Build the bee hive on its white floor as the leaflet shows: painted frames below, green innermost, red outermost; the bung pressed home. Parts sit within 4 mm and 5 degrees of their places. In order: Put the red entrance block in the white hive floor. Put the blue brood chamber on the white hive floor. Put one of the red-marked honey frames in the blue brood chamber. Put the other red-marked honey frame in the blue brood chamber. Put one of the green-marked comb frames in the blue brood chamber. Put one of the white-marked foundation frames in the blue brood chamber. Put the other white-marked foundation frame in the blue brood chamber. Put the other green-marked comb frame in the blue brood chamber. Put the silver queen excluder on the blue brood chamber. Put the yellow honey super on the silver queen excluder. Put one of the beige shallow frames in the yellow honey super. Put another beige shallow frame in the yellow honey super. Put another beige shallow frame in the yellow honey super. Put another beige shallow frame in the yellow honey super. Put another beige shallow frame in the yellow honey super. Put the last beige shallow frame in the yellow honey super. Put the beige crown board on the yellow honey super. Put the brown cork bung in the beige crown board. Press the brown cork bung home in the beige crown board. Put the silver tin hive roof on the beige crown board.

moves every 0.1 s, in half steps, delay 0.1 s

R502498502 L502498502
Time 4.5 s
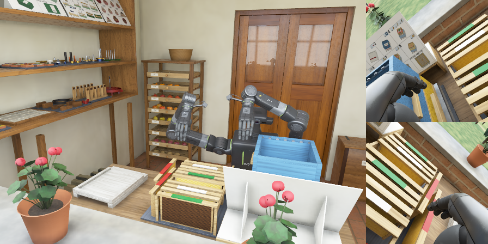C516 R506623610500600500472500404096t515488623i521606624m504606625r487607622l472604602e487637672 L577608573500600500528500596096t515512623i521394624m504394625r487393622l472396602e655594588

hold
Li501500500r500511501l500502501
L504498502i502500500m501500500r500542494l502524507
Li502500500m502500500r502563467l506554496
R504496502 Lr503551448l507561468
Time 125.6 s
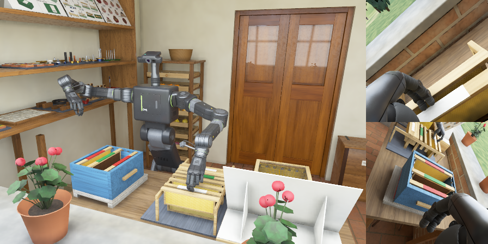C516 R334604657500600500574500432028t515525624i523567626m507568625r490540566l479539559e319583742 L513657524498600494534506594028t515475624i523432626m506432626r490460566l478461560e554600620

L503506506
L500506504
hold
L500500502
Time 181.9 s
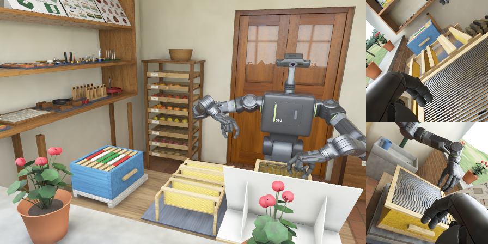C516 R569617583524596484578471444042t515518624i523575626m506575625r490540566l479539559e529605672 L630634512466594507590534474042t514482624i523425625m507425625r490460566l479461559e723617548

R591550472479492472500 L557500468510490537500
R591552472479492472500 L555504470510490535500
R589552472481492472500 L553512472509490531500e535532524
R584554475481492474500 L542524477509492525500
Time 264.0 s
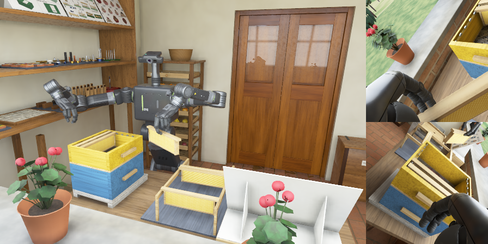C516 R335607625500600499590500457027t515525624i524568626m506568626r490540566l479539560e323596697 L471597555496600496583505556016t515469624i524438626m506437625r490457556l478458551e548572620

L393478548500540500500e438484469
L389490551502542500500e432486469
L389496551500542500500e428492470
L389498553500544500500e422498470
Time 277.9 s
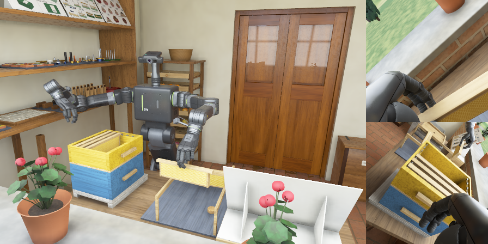C516 R335607625500600500591500457027t515525624i524568626m506568626r490540566l479539560e323596697 L498622520498600495549505587016t515470624i524439626m506438625r490458556l478458551e541579615

L416428560500538502500
L416428558500538500500
L416428558500538500500
L416428558500538500500e473470493
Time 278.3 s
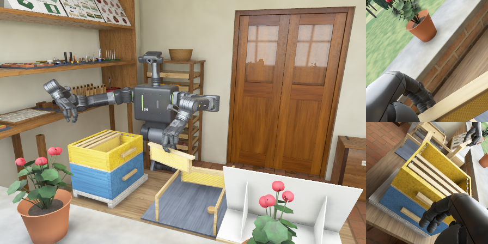C516 R335607625500600499590500457027t515525624i524568626m506568626r490540566l479539560e323596697 L482609530497600496569505572016t515470624i524439626m506438625r490458556l478458551e539574615

L416432560502538500500e465470490
L414440562502538500500e460472488
L412456562500540502500e460486486
L410472562500540502500e460490488
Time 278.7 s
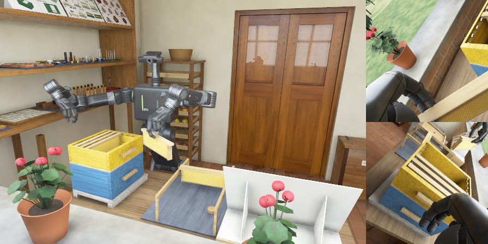C516 R335607625500600500590500457027t515525624i524568626m506568626r490540566l479539560e323596697 L465596541496600497585505553016t515470624i524439626m506438625r490458556l478458551e533570613

L408486562500542500500e454494487
L407492567500542500500
L405496567500544500500
L405498567502542502500
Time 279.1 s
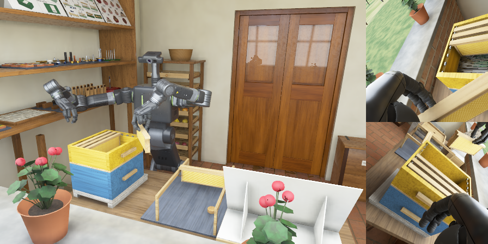C516 R334607625500600499590500457027t515525624i524568626m506568626r490540566l479539560e323596697 L447594553495600498596505527016t515470624i524439626m506438625r490458556l478458551e524569610

L405498567502542500500
L407496567500542502500e430498490
L405498567500544502500e419496491
L407498565500544502500e417498497
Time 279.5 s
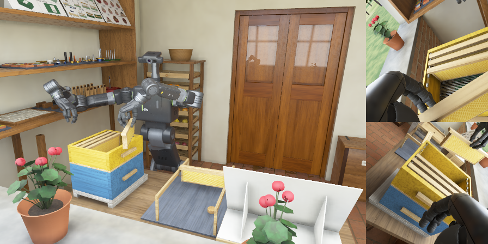C516 R334607625500600499590500457027t515525624i524568626m506568626r490540566l479539560e323596697 L428594566495600500600505499016t515470624i524439626m506438625r490458556l478458551e511569608

L407498567500544500500
L413500564500540500500
L422508557500536500500
L439524545500528502500
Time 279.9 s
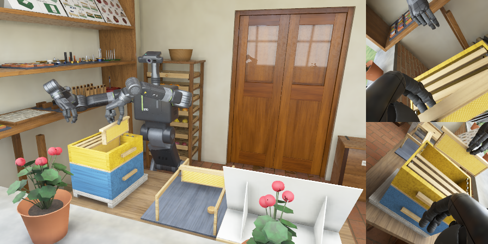C516 R334607625500600499590500457027t515525624i524568626m506568626r490540566l479539560e323596697 L410594578495600502596505471016t515470624i524439626m506438625r490458556l478458551e494570608

L461542530500518502500
L482556516500510502500t505472489i497516494r500499500
L497566506e499532494
L502566504e505530493
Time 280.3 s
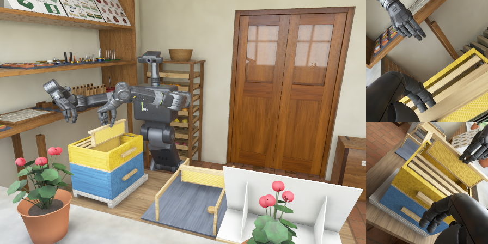C516 R334607625500600499590500457027t515525624i524568626m506568626r490540566l479539560e323596697 L402603583495600503591506460016t515470624i524439626m506438625r490458556l478458551e489575608

L504562502e509530495
L502546504
L502528502
L502514502
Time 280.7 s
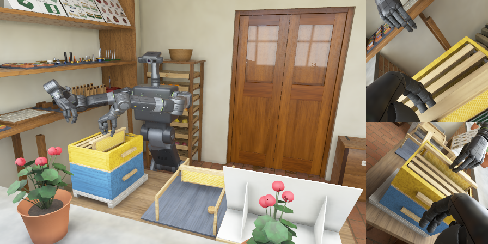C516 R334607625500600499591500457027t515525624i524568626m506568626r490540566l479539560e323596697 L402614583495600503591506460016t515470624i524439626m506439625r490457556l478458551e491580607

L504506502
hold
hold
hold
